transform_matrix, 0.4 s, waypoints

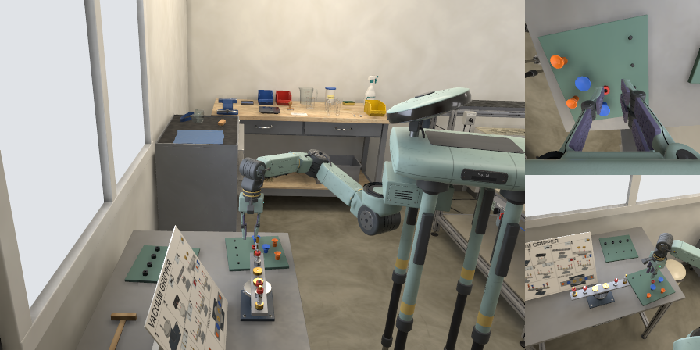R 667 58 88, 1 1 -100, 98 19 1, 27. Base. Camera 345 1441 860, 19 -91 -36, -98 -22 4
matrix: -0.189 0.982 0.005 0.667 0.982 0.189 0.006 0.058 0.005 0.006 -1.000 0.088; gripper: 0.027
base: 0.000 0.000 0.000

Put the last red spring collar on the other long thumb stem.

matrix: -0.341 0.940 0.003 0.656 0.940 0.341 0.004 0.033 0.003 0.005 -1.000 0.060
